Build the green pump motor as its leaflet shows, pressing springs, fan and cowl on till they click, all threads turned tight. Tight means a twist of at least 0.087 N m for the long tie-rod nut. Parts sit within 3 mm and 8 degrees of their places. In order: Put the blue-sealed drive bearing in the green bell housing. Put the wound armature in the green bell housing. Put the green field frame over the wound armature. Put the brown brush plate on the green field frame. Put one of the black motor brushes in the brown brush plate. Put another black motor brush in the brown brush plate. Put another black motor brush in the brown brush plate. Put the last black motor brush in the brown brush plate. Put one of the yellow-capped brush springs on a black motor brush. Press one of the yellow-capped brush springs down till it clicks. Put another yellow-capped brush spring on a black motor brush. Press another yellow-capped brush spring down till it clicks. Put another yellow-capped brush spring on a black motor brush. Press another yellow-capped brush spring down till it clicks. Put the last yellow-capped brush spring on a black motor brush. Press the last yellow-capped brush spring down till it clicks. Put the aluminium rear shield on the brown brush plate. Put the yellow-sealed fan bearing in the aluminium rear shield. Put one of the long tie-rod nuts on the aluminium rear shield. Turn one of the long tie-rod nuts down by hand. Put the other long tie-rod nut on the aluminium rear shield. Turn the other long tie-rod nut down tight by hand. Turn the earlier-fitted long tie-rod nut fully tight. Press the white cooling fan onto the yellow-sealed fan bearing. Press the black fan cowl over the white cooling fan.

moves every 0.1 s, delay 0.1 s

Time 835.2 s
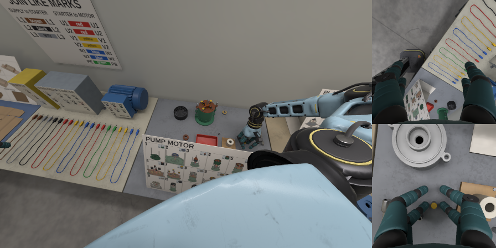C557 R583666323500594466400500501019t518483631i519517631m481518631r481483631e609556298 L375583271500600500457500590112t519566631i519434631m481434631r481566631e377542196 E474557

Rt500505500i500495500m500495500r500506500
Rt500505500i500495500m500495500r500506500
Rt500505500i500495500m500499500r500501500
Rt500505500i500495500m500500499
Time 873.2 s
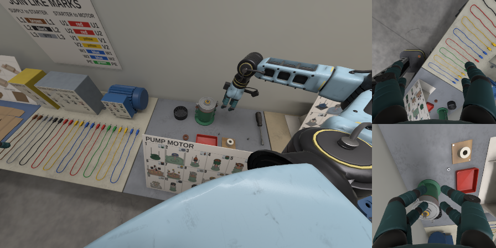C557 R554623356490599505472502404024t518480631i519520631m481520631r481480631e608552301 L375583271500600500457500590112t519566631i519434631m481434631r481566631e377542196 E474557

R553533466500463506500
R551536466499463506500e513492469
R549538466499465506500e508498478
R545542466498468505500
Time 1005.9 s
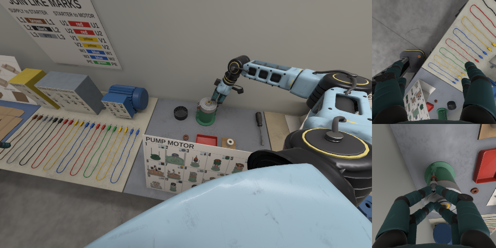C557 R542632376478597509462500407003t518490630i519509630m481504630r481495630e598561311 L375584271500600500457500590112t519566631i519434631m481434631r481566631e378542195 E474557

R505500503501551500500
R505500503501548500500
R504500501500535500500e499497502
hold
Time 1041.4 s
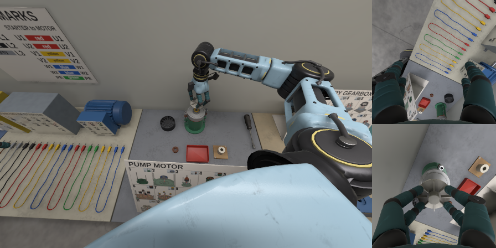C557 R514617359500600500546500411039t519473631i519527631m481527631r481473631e582561323 L376583271500600500457500590112t519566631i519434631m481434631r481566631e378542195 E474557

R497511497
R497505498
hold
hold
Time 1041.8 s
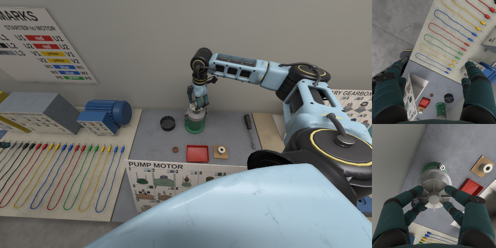C557 R514621359500600500546500411039t519473631i519527631m481527631r481473631e582563323 L376583271500600500457500590112t519566631i519434631m481434631r481566631e378542195 E474557

hold
R502507498
R502514498
R502518498
R501516499
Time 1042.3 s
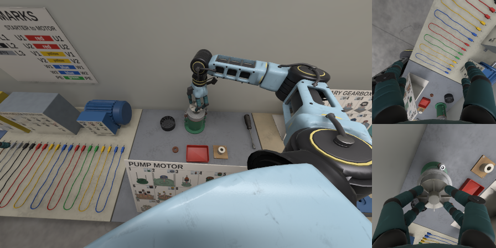C557 R514623358500600500546500411039t519473631i519527631m481527631r481473631e582563323 L376583271500600500457500590112t519566631i519434631m481434631r481566631e378542195 E474557

R501513499
R501511499
R501507499
hold
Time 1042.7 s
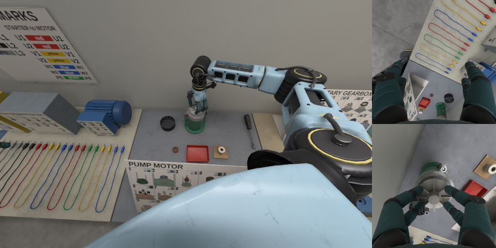C557 R514628358500600500546500411039t519473631i519527631m481527631r481473631e581565323 L376583271500600500457500590112t519566631i519434631m481434631r481566631e378542195 E474557

Rt500511497i499481494m499482494r499519494
Rt500513496i499479493m499479493r499521493
Rt500515496i499476492m499477493r499524492
Ri499477492m499477493r499523492
R501503499i499477492m499477492r499523492
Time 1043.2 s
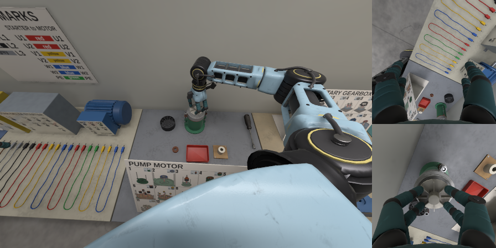C557 R514629359500600500546500411038t518473630i519527630m481527630r481473631e581565323 L375583271500600500457500590112t519566631i519434631m481434631r481566631e378542196 E474557

R501506499i499477492m499477492r499523492
R501508499i499477492m499477492r499523492
R501511499i499477492m499477492r499523492
R501513499i499477493m499477493r499523493
R501515500
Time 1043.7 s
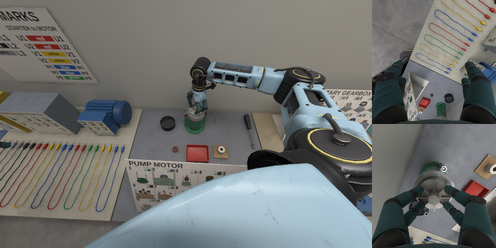C557 R513629359499600500546501411038t518473630i519527630m481527630r481473630e581565324 L375583271500600500457500590112t519566631i519434631m481434631r481566631e378542197 E474557

hold
hold
R501512500
R502508500
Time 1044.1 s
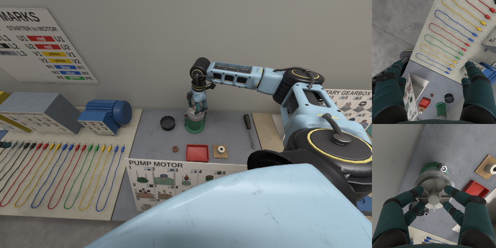C557 R513629360500600501546501411038t518473630i519527630m481527630r481473630e580566325 L375584271500600500457500590112t519566631i519434631m481434631r481566631e378542197 E474557

R502503500
R502499500
R501497500
R501497499
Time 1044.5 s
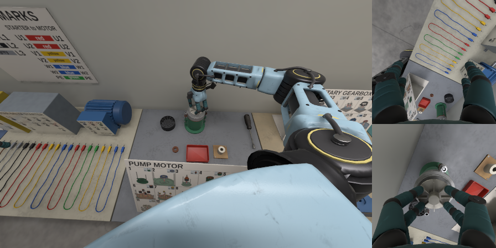C557 R514629359500600500546500411038t518473630i519527630m481527630r481473630e581565323 L375583271500600500457500590112t519566631i519434631m481434631r481566631e378542196 E474557

hold
hold
hold
hold
Rt500507498i500488497m500488497r500512497
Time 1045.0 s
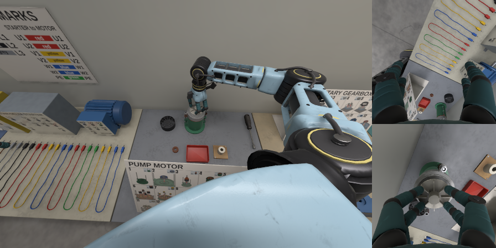C557 R514629358500600500546500411038t518473630i519527630m481527630r481473631e581565322 L376583271500600500457500590112t519566631i519434631m481434631r481566631e378542195 E474557

Rt500499500i500500499m500500499r500500499
Rt500498500i500502500m500502500r500498500
Rt500496500i500504500m500504500r500496500
Rt500495500i500505500m500505500r500495500
Rt501495500i500505500m500505500r500494500
Rr500496500
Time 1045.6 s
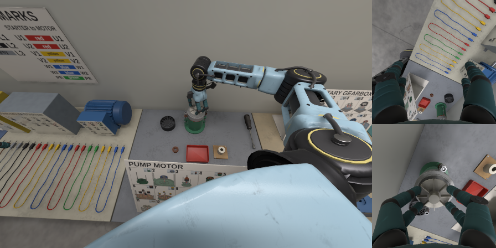C557 R514628358500600500546500411048t518468630i519532630m481532630r481468631e581565323 L376583271500600500457500590112t519566631i519434631m481434631r481566631e378542195 E474557

Rt501499501i500501501m500501501
R501497499
R501493499
R501487499
R501482499
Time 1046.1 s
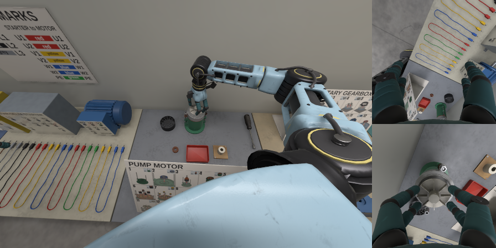C557 R514627358500600500546500411052t519466631i519534631m481534631r481466631e582565322 L376583271500600500457500590112t519566631i519434631m481434631r481566631e378542195 E474557

R501483499
R501488499
hold
hold
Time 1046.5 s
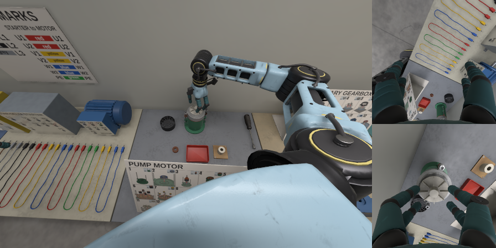C557 R514622358499600500546500411052t519466631i519534631m481534631r481466631e582563323 L376583271500600500457500590112t519566631i519434631m481434631r481566631e378542195 E474557

hold
R495493496t500494500i500506500m500506500r500495501
R488486494t500482500i500518500m500518500r500483501
R475483492500499500500t500473500i500527500m500527500r500473500
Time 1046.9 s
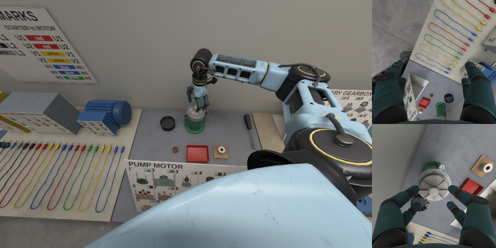C557 R513621358500600500546500411058t519463632i519537631m481536632r481463631e582563323 L375583271500600500457500590112t519566631i519434631m481434631r481566631e378542195 E474557

R465486493500498500500
R455496495500496500500
R451507498500496500500m500506499
R451519499500495500500
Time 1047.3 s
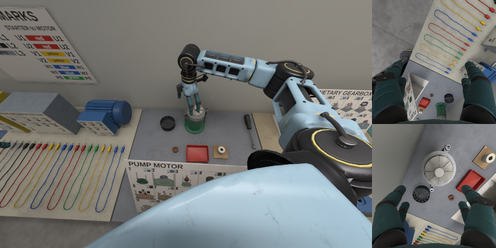C557 R500617356500600500549500413106t519439632i519561632m481560632r481439631e573563327 L375583271500600500457500590112t519566631i519434631m481434631r481566631e378542196 E474557

R455528500500495500500
R460537500501495500500
R466543500501495501500
R471547500501495501500
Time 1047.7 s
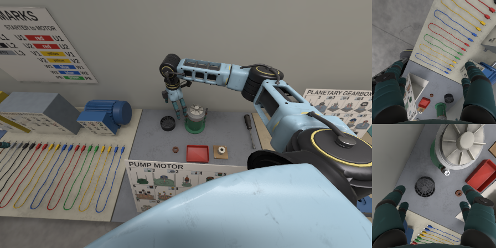C557 R485627356501600499554499416107t519438631i519561631m481562631r481438631e558567329 L376583271500600500457500590112t519566631i519434631m481434631r481566631e378542195 E474557

R475549501501495501500
R478548502501496501500
R482546503501497501500
R486538504501498501500
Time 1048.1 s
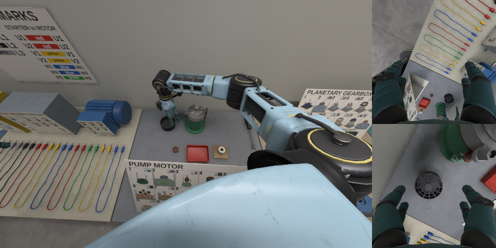C557 R476643357501600499558499419107t519438631i519561631m481562631r481438631e546574327 L376583271500600500457500590112t519566631i519434631m481434631r481566631e378542195 E474557

R491528505
R496516504
R499507502501499500500
hold
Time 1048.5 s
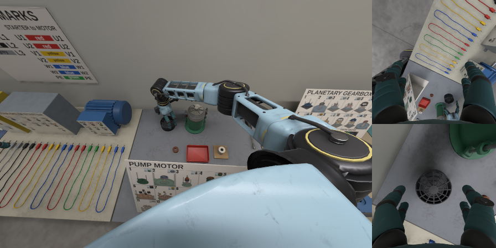C557 R472652359500600499559499419107t519438631i519561631m481562631r481438631e538577325 L376583271500600500457500590112t519566631i519434631m481434631r481566631e378542195 E474557

hold
hold
R502512499500500501500
R502523499
R502530499
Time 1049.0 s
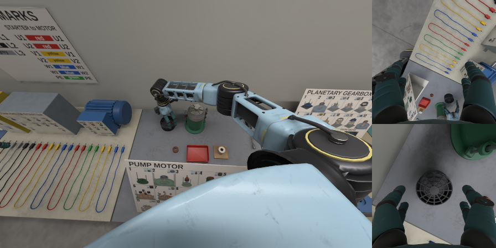C557 R472654359500600500560499420107t519438631i519561631m481562631r481438631e538578324 L376583271500600500457500590112t519566631i519434631m481434631r481566631e378542195 E474557

R501527499
R501518499
hold
hold
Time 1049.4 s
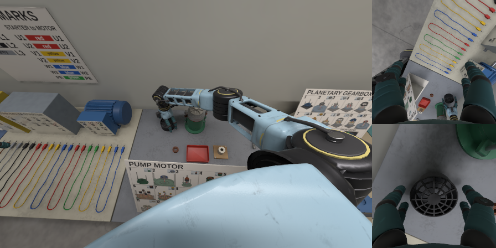C557 R472663359500600499560499420107t519438631i519561631m481562631r481438631e534582322 L376583271500600500457500590112t519566631i519434631m481434631r481566631e378542195 E474557

hold
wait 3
R502499499
hold
hold
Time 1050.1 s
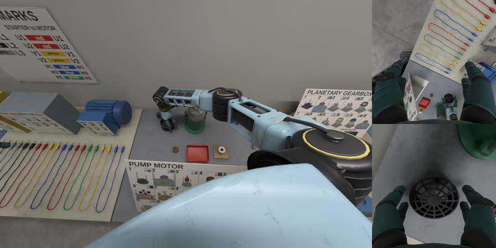C557 R472664359500600500560500420107t519438631i519561631m481562631r481438631e534582322 L376583271500600500457500590112t519566631i519434631m481434631r481566631e378542195 E474557

hold
Rt500504500i500496500m500495500r500505500
hold
Rt500504500i500496500r500505500
Rt500504500i500496500m500496500r500505500
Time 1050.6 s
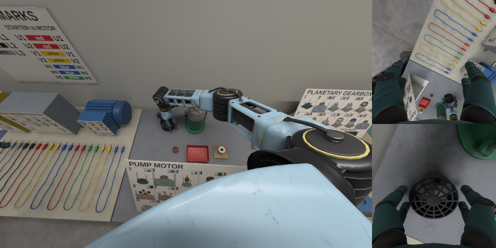C557 R472664359500600500560500420099t519442632i519558632m481557631r481443631e534582322 L376583271500600500457500590112t519566631i519434631m481434631r481566631e378542195 E474557

Ri500496500m500496500r500505500
Rt500503500m500496500r500505500
Rt500503500i500497500m500496500r500505500
Rt500503500i500497500m500496500r500505500
Rt500503500i500497500m500496500r500505500
Rt500503500i500497500m500496500r500505500
Rt500503500i500497500m500496500r500505500
